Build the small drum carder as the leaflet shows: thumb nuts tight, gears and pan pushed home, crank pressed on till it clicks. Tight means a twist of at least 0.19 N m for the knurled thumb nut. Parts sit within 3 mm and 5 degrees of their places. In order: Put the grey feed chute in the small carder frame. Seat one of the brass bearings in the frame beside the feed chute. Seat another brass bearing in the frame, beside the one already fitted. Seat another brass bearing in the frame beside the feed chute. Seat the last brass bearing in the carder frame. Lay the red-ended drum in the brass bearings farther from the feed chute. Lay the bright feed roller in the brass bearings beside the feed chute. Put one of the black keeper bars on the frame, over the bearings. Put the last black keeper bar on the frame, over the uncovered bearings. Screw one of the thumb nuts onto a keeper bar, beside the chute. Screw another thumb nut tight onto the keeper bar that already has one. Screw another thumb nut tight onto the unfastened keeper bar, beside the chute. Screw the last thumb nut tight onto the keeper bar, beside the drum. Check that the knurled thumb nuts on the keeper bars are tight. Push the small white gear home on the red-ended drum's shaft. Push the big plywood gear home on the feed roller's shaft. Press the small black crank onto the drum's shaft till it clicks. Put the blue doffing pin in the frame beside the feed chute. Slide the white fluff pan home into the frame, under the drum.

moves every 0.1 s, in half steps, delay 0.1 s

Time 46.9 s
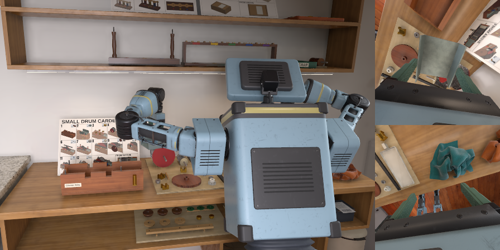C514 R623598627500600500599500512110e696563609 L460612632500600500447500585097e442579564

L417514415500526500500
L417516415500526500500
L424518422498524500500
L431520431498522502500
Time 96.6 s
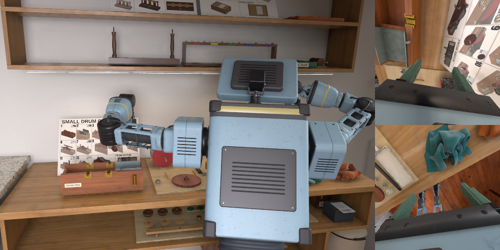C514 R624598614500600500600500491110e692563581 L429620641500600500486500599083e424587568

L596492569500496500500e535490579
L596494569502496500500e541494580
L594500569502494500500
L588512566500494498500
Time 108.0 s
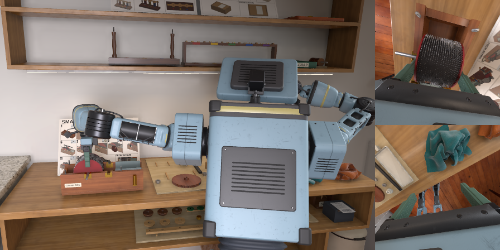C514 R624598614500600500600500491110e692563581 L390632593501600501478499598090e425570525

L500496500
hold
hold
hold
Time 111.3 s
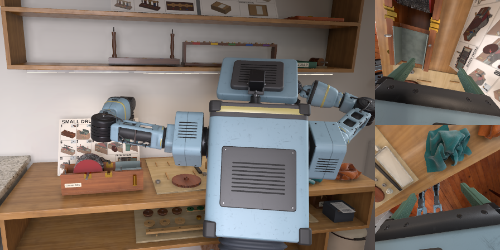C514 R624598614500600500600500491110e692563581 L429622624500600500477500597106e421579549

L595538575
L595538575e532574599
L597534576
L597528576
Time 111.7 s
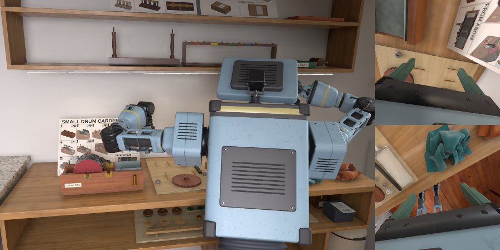C514 R624598614500600500600500491110e692563581 L449630641500600500477500597106e425597571

L599524574e555526593
L599514574e556500587
L599510574e562490586
L601514574500498500500e571498581
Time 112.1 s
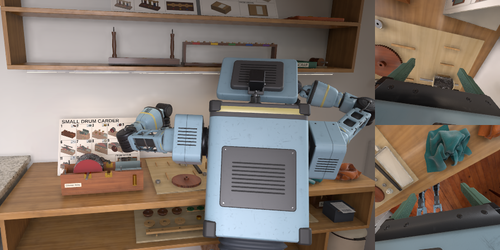C514 R624598614500600500600500491110e692562581 L474635660500600500477500597106e438603593

L595522571e576506574
L586532564
L561538545502500500500
L536540527
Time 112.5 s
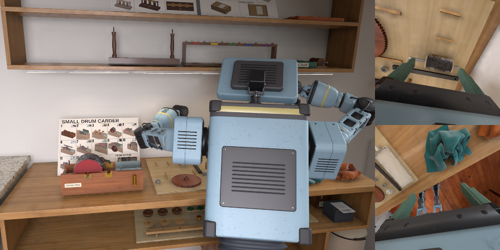C514 R625598614500600500600500491110e692563581 L494641675500600499476501597106e454604610

L514528511
L504512503
hold
L500502500
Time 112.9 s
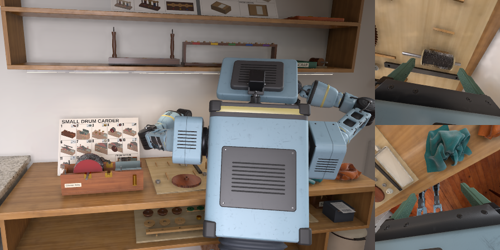C514 R624598614500600501600500491110e692563581 L497645677500600500476500597106e459606612

hold
hold
hold
L498514500500498500500
L496528499500496500500
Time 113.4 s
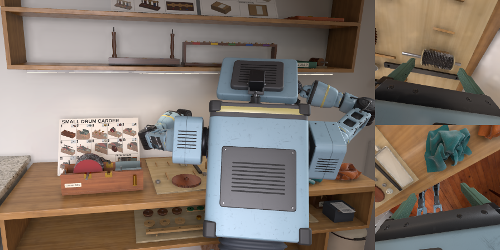C514 R624598614500600500600500491110e692563581 L497646677500600500476500597106e459606612

L496534499
L498530500
L500520500
hold
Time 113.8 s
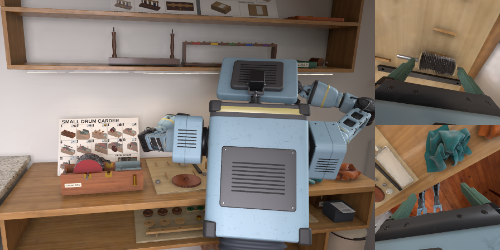C514 R624598614500600500600500491110e692563581 L496652677500600500474500597106e459609611

hold
L500500500500500500460
L500500500500500500460
L500500500500500500460
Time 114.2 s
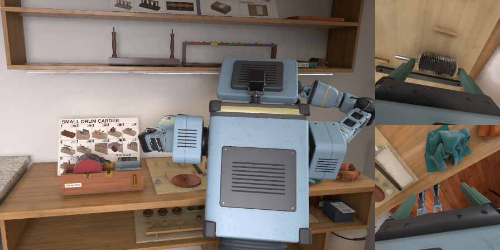C514 R624598614500600500600500491110e692563581 L496653677500600500474500597100e459610611

L500500500500500500490
L500500500500500500490
L500500500500500500490
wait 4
L498474498
L493450493
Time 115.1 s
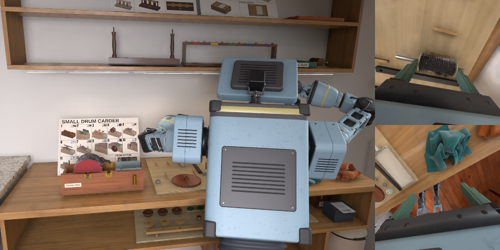C514 R624598614500600500600500491110e692563581 L496653677500600500474500597090e459610611

L474432477
L453430455
L432436437e426462447
L419446427e417454431
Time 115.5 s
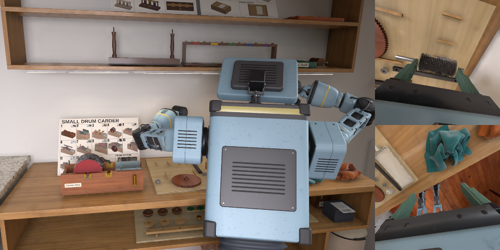C514 R624598614500600500600500491110e692563581 L489639670500600501475499597090e453605608

L412452420498502498500
L413458418
L413462418
L411464418
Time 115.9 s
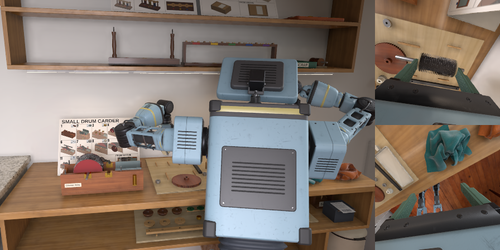C514 R624598614500600500600500491110e692563581 L470629653500600501475500597090e435597591

L411468418
L411468418
L409470417
L409472415
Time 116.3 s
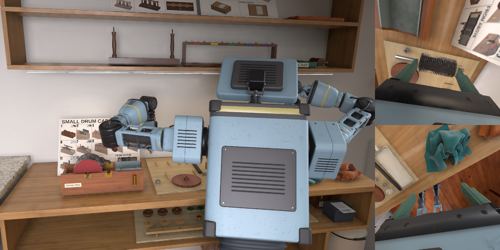C514 R624598614500600500600500491110e692563581 L453623637500600501476499597090e424590569

L409476415500502500500
L409480415
L409490415e504464397
L411500416e510472406
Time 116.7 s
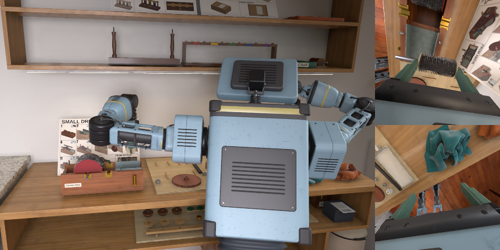C514 R624598614500600500600500491110e692563581 L431618616501600501477499597090e421581544

L418516421e515476413
L429530431e515486427
L452538451500502500500
L474536473
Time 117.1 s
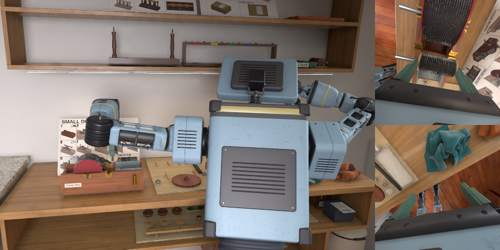C514 R624597614500600501600500491110e692563581 L414622600501600501477499597090e423576525

L490526490
L498510500
L500504500
hold
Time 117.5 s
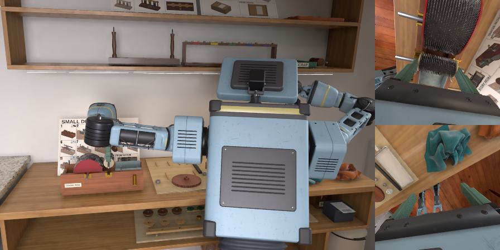C514 R624598614500600500600500491110e692562581 L412627598501600501477499597090e424575522

L500500500
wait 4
L500502500
L500506500
L500508500
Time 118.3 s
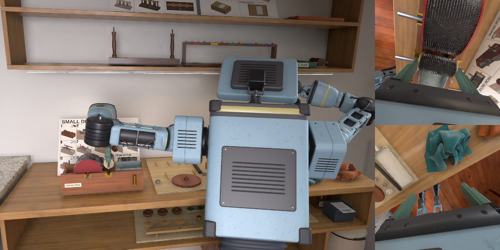C514 R624598614500600500600500491110e692562581 L412628598501600501477499597090e424575522

L498510500
L498510500
L500508500
L502508500
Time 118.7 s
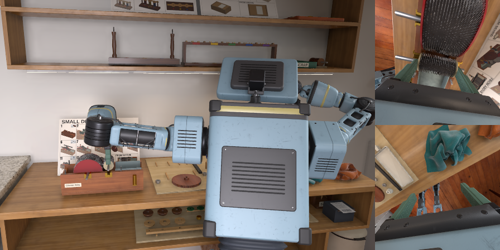C514 R624598614500600500600500491110e692562581 L412630598501600501477499597090e424576522

L500510500
L500510500
L500508500
L500508500
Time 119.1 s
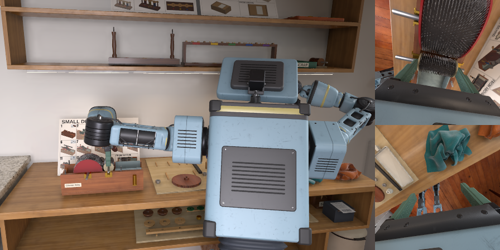C514 R624598614500600500600500491110e692562581 L412633598501600501477499597090e424576522

L500510500
L500510500
L500510498
L500508498
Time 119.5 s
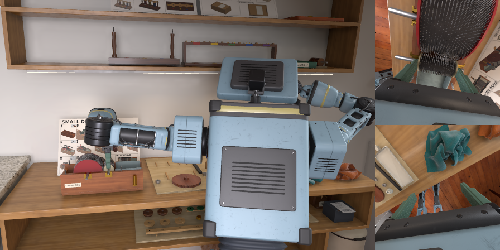C514 R624598614500600500600500491110e692562581 L412635598501600501477499597090e424576522

L500508500
L500508500
L500510500
L500510500
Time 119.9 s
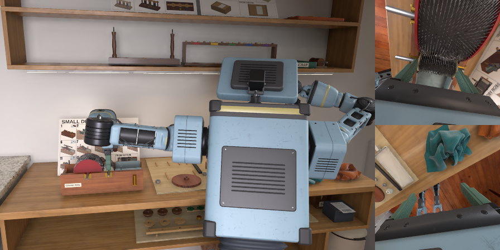C514 R624598614500600500600500491110e692562581 L412637598501600501477499597090e424576522

L500508500
L500510500
L500500500
hold
hold
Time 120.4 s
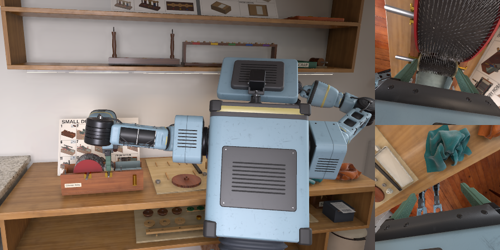C514 R625598614500600500600500491110e692562581 L412638598501600501477499597090e424576522

hold
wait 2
L500500500500500500516
hold
hold
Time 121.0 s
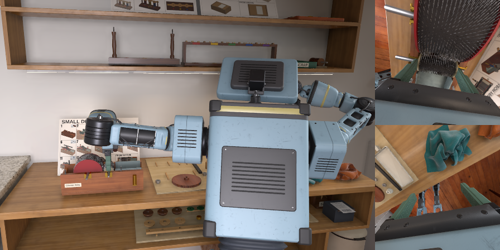C514 R624598614500600500600500491110e692562581 L412638598501600501477499597095e424576522

hold
hold
hold
L500478500
L504456501
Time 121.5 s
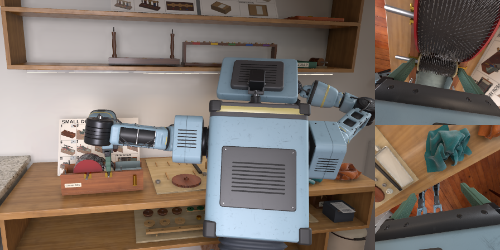C514 R624598614500600500600500491110e692562581 L412638598501600501477499597106e424576522

L518444503500488500500
L540442505500476500500
L570454508500470500500
L595470512498466500500
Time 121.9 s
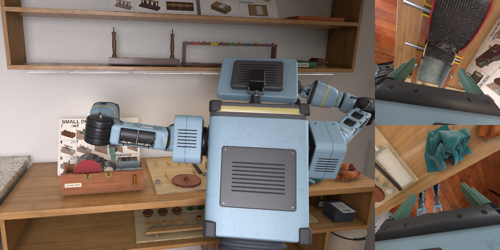C514 R624598614500600500600500491110e692562581 L418625598500600501466499594106e424574522

L609482517498466500500e492506525
L613492517500470500460e490512535
L617498518500472498460e488512545
L617504516498472498460e487516563
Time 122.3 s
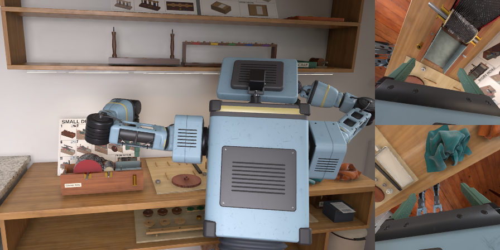C514 R624598614500600500600500491110e692562581 L442622602499600501444499583098e423575526

L615508518498474498460e488524579
L614510520500476498460
L612512519500478498467
L611516517498478500500
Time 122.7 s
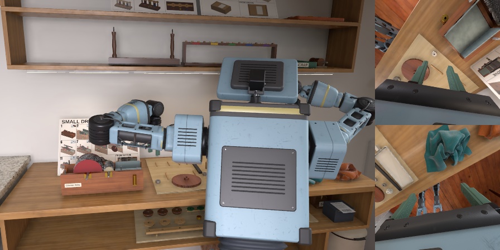C514 R624598614500600500600500491110e692562581 L467623606500600501429499571040e421580543

L611518517498476500500
L613520517500474498500
L611524515500474498500
L610526511500472500500e565550627
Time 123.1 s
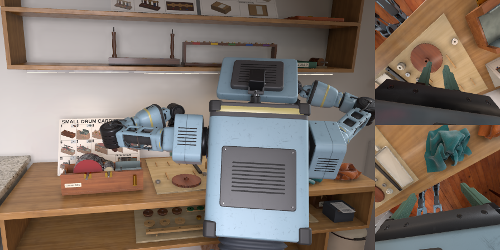C514 R624598614500600500600500491110e692562581 L491628610500600500418500557029e425592571

L612528507498468500500e573530618
L615530506498464500500e581510609
L615532504500460500500e588504601
L612534499500458498500e589498584
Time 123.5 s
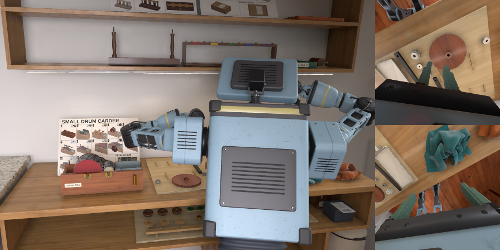C514 R624598614500600500600500491110e692562581 L516634612499600500406499534029e441600598

L610540497500456498500e593506575
L606544496500452498500e599522564
L599550493498452498500e595536549
L587552493498456498500e582538532
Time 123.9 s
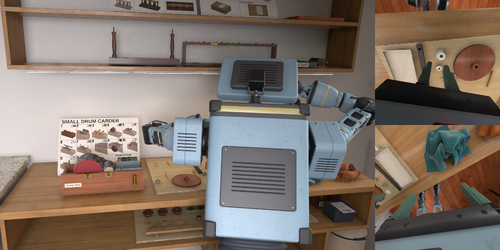C514 R624598614500600500600500491110e692562581 L540643611499600500400499501029e462602615

L560550494500464498500
L533540498500474498500
L512526500500486498500
L502512500
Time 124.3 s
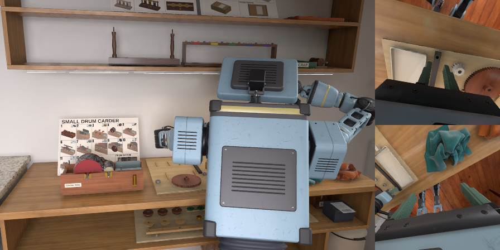C514 R624598614500600500600500491110e692562581 L551653610500600499403500477029e476609620

L500504500500498500500
hold
hold
hold
L499512504500498500500
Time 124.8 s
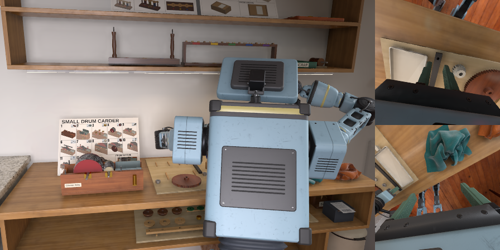C514 R624598614500600500600500491110e692562581 L551654610500600499403500476029e476610619

L501526508
L501532506500498500500
L500528502
L500518500
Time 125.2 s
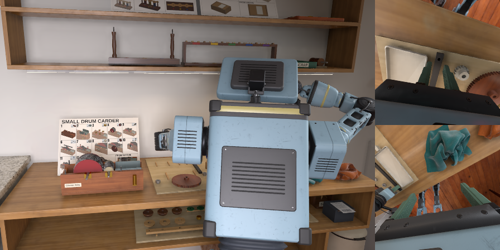C514 R624598614500600500600500491110e692562581 L551657612500600499403500475029e476612619

hold
hold
L500500500502500500471
hold
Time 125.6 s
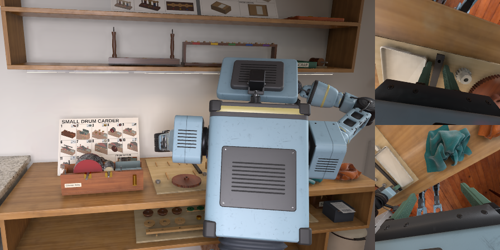C514 R624598614500600500600500491110e692562581 L551661612500600499403500474029e475614618

hold
hold
hold
hold
L498480500500506500500
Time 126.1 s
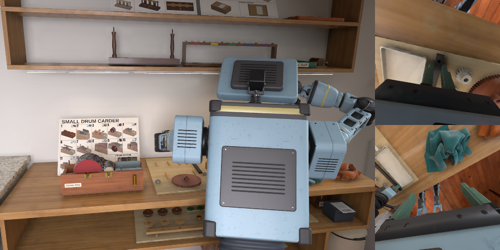C514 R624598614500600500600500491110e692562581 L551661612500600500403500474018e475614618

L494456499498516500500
L484436501500534500500
L469424501500550500500
L445420503500556500500
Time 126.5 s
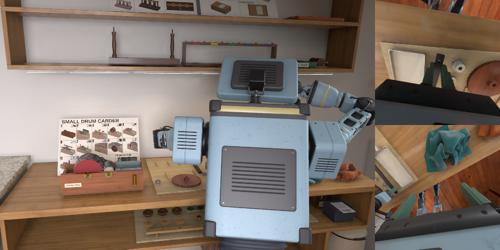C514 R624598614500600500600500491110e692562581 L549650612500600499400500493018e474609619

L420420502500554500500
L402428501500548502500
L394440500500540502500
L388450501500534502500e399462426
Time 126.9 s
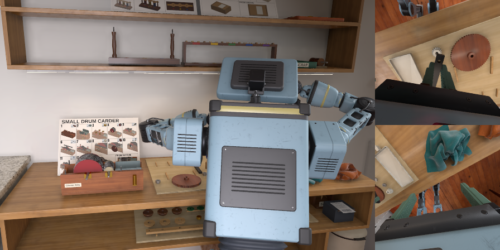C514 R624598614500600500600500491110e692562581 L531634612500600499405500532018e459598614

L386456503500530500500
L384462502500528500500
L382468502502526502500
L382474502502524502500
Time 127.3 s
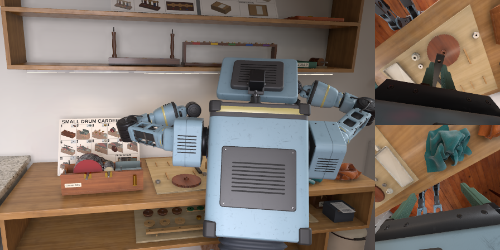C514 R624598614500600500600500491110e692563581 L506624611500600498415501553018e437592594

L378478501500524502500
L378484499500524502500
L378486499502524500500
L378490499502522500500
